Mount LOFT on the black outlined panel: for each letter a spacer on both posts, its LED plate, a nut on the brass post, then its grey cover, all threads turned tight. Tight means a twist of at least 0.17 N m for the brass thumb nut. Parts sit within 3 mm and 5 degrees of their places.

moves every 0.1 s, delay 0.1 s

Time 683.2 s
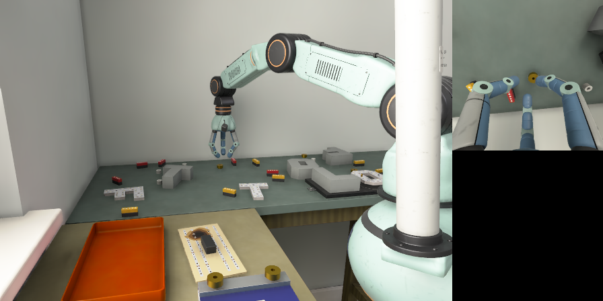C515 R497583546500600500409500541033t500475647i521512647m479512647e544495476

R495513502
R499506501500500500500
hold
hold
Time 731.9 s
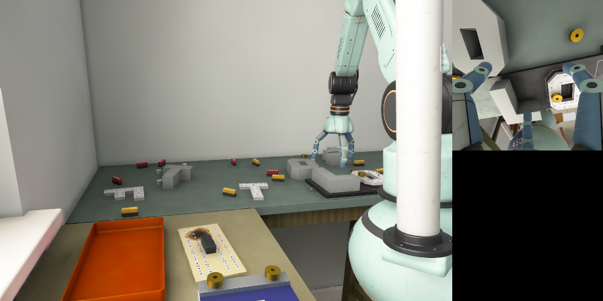C515 R592575515501600500590499457129t500426647i563536647m438536647e586446460

R463501529500474500500
R469504524501478500500
R476508519501483501500
R485510512500489501500
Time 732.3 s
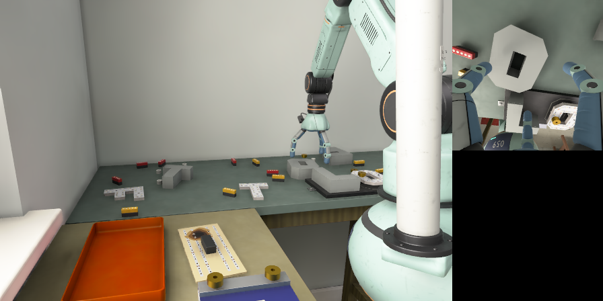C515 R577576527501600500600499493129t500427647i563536647m438536647e580452466

R494509505500495501500
R498505501
hold
hold
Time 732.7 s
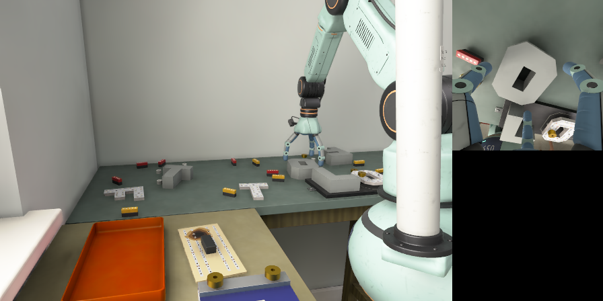C515 R574579529500600500600500500129t500428647i563536647m438536647e579455468

hold
R500510500
R500518500
R500518501
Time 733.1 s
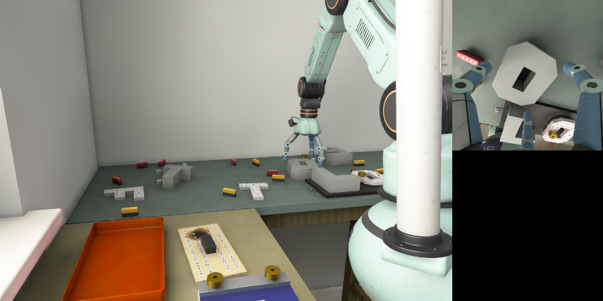C515 R574582529500600500600500500129t500428647i563536647m438536647e579457470

R500511501
R500505500
hold
hold
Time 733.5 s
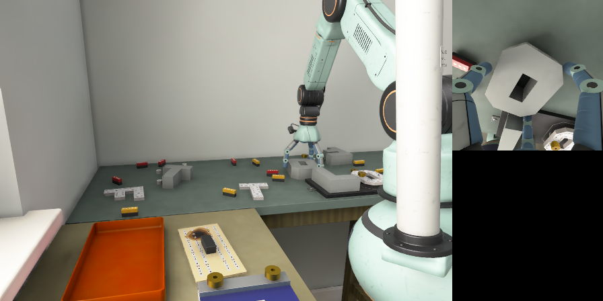C515 R574586529500600500600500500129t500428647i563536647m438536647e579458471

Rt500511500i491495500m509495500
hold
Rt500504500i500501500m500500499
Rt500504501i493496501m508495501
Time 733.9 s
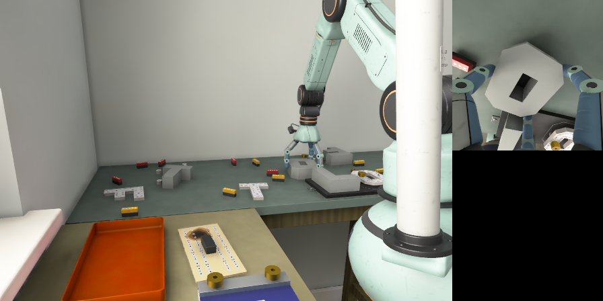C515 R574586529500600500600500500116t500435647i558534647m442534647e579458471

Rt500515501i478487501m522487501
Rt500525500i466480498m534480498
Rm532482498
R500499500t500525500i469482498
R500496500m531482498
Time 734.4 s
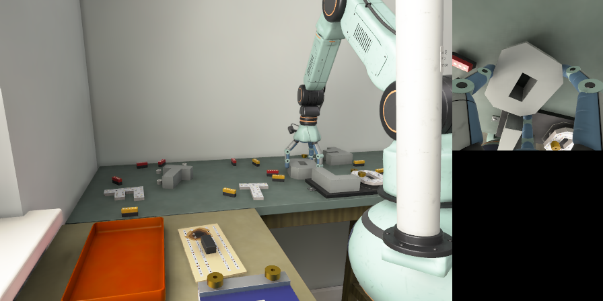C515 R574586529500600500600500500112t500436647i555532648m445532647e579458471

R501490500
R501483499t500525499
R502475499
R507468496500499500500
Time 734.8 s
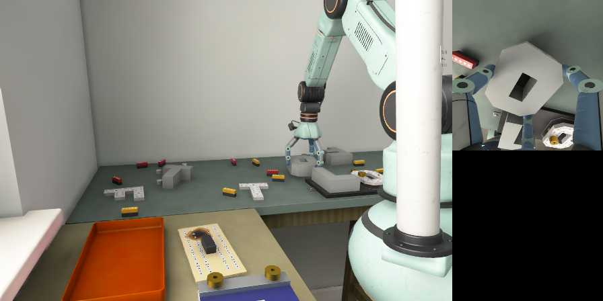C515 R575581529500600500600500500112t500436647i555532648m445532647e580454467

R516463491500498500500
R526469484500497500500i469481498m530480498
R535483479500496499500
R541493476499495499500
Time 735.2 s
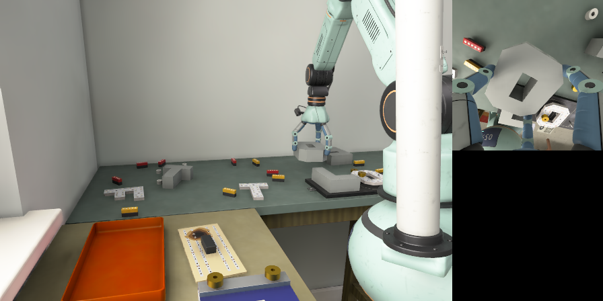C515 R583567524500600501600500503112t500436647i555532648m445532647e585445458

R543498476499495500500
R542500476500495500500
R543501475500495500500
R543502475500495499500
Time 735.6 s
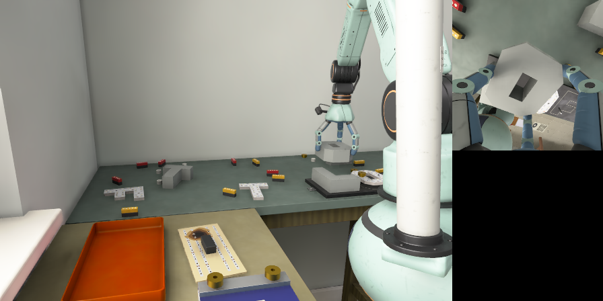C515 R602566513500600501599500511112t500436647i555532648m445532647e592440452

R542504475499495499500
R538507477499495499500
R531510482500496499500i470480498
R522512488
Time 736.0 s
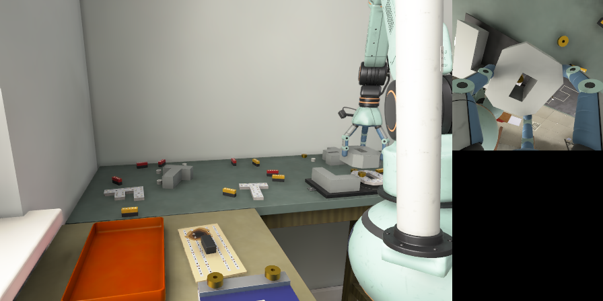C515 R619569503500600500598500518112t500436647i555532648m445532647e599439451

R511511494
R504508497499500500500
hold
hold
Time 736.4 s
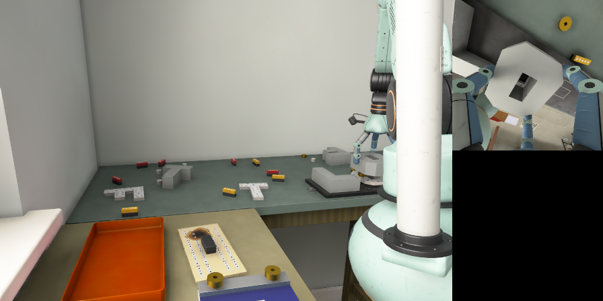C515 R623573500500600500598500519112t500436647i555532648m445532647e601440452

hold
R500501500
R500504500i470480498m529479498
R500507500
R500509500
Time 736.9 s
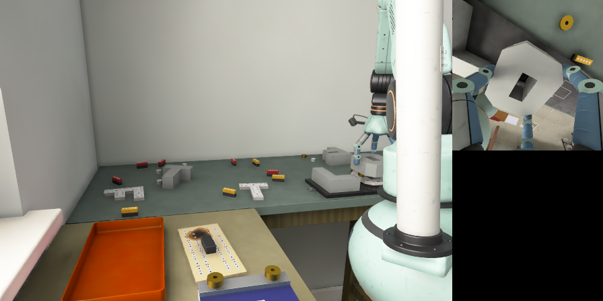C515 R623574500500600500598500519112t500436647i555532648m445531647e601441454

R500509500
R500508500
R500508500
R500508500
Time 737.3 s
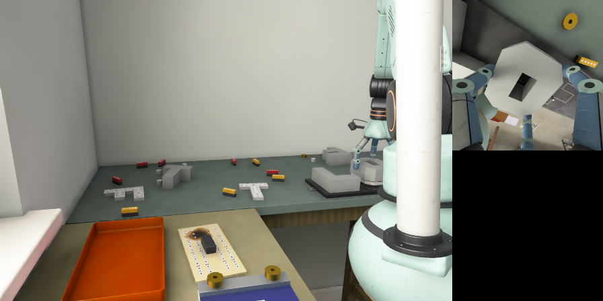C515 R623578500500600500598500519112t500436647i555532648m445531647e602443456

R500510500
R500513500i471479498
R500515500
R500514500
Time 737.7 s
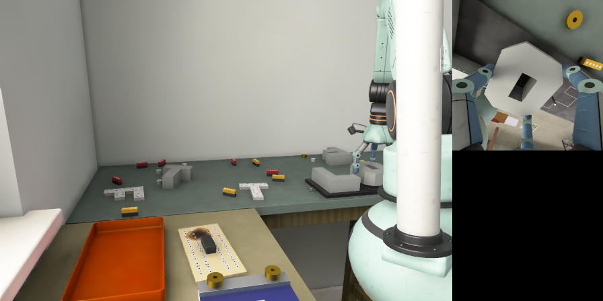C515 R623582500500600500598500519112t500436647i555532648m444531647e603445459

R500510500
R500507499t500525500i468482498m532482498
R499508499
hold
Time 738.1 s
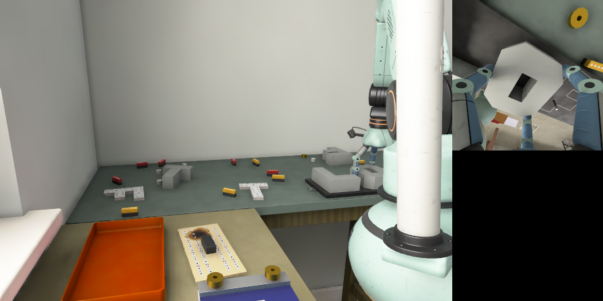C515 R623583500500600500598500519112t500436647i555532648m445532647e603446460

hold
R500506500t500518501i476486500m524486500
R500505500t500506501i492495501m508495501
R500503499t500499500i501501500m499501500
R500500499t500497500i503502500m498502500
R500496500t500496500i504502501m496502501
R500491500t500492500i508504500m493504500
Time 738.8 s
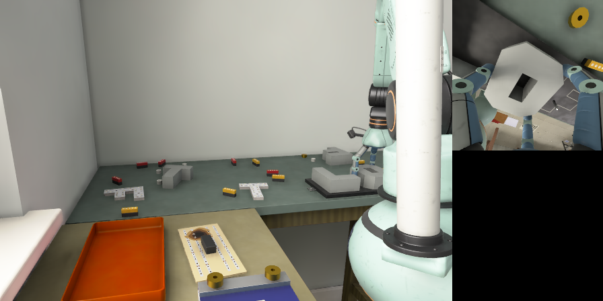C515 R623583500500600500598500519119t500432647i558534648m442534647e603445460

R500485500t500494499i505502499m495503499
R500481500t500497500
R500487500
R500496500t500501500
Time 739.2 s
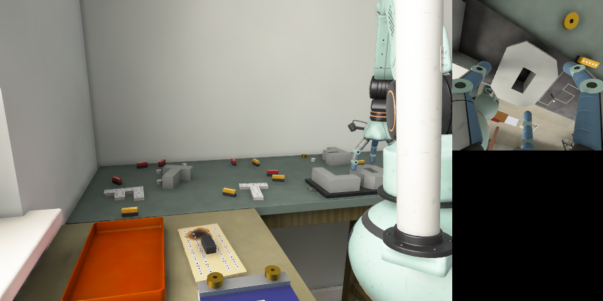C515 R623577500500600500598500519130t500426647i563536647m437536647e602442455

hold
hold
R493495500500499500500t500512500i490494500m511494500
R484491501500497500500
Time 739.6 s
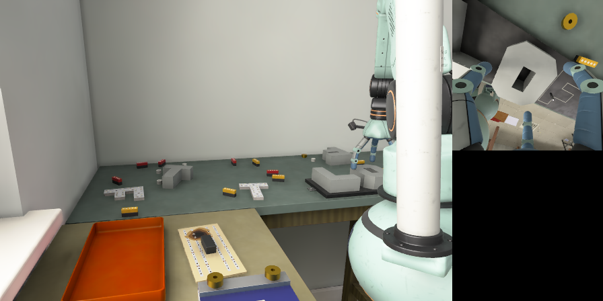C515 R622576500500600500598500520124t500430647i561535647m439535647e601442455

R472490502500494500500t500510500i490494500m510494500
R462493502500491500500t500505500i490494500m510494500
R454496503500488501500t500503500i490494500m511494500
R449498503500487501500t500504500i490494500m511494500
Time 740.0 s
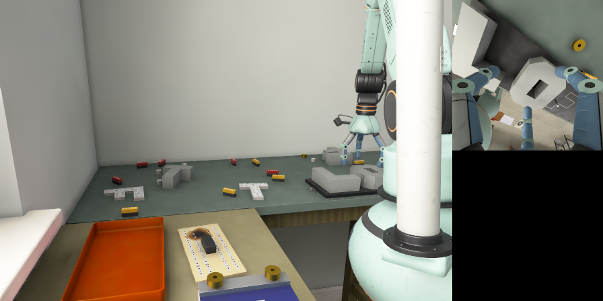C515 R607573501500600500595500532096t500441647i547527647m453527647e593439452

R446499503500487500500t500507500i490494500m510494500
R445499503500487500500t500509500i490494500m510494500
R445500504500487501500t500509500i489494500m510494500
R446500504500487501500t500509500i489494500m510494500
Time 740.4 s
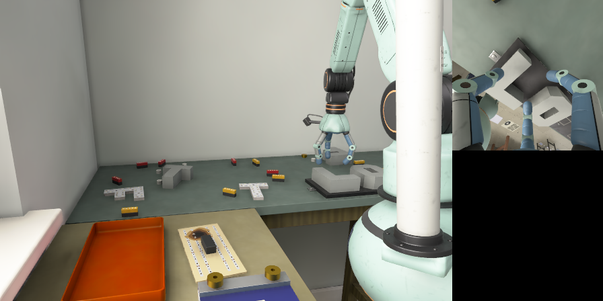C515 R583572503501600500586499551071t500450647i535520647m466520647e583440450

R447500503500487501500t500511500i489494500m510494500
R445500503500487501500t500512500i489494500m510494500
R445500503500487501500t500512500i490494500m510494500
R445500504500486501500t500513500i495497500m504497500
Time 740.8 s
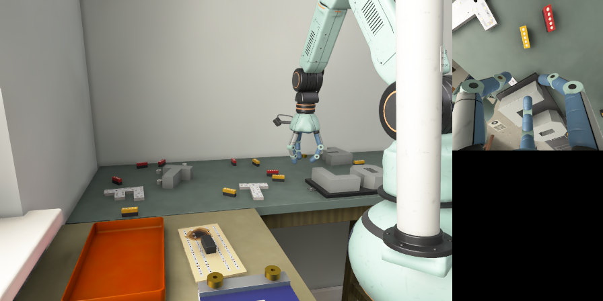C515 R559572504501600500575499567042t500465647i522513647m477513647e573442451

R445500504500486501500t500513500i496498500m504497500
R445500503500487501500t500503499i495497498m504498499
R444501503500487501500t500508496i486492493m515492494
R446500504500487501500t500504499i496498499m504498499
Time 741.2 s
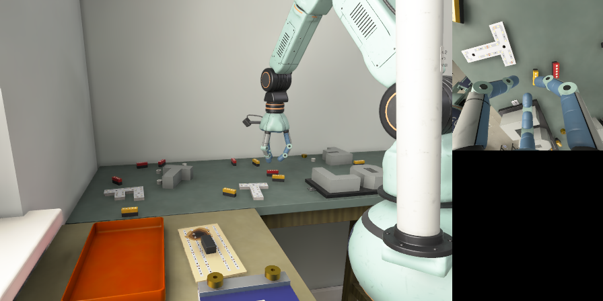C515 R535572506501600500560500580024t500475645i515509645m485509645e563447452

R446500503500486501500t500511497i490494495m510494495
R445500503500486501500t500516494i485491491m515491491
R445500503500487500500t500498502i507504503m493504503
R445500504500487500500
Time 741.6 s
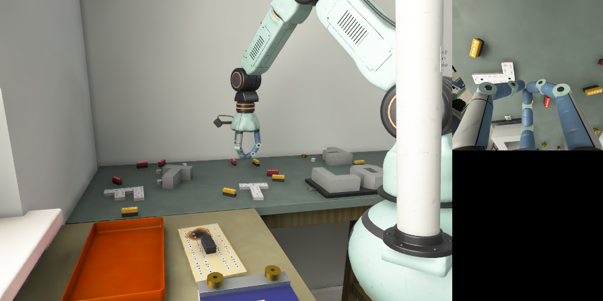C515 R511572508501600500542500591002t500488642i507503641m493503641e552454454

R445501504500487501500
R445501503500487501500
R445501503500486501500
R446502503501487501500
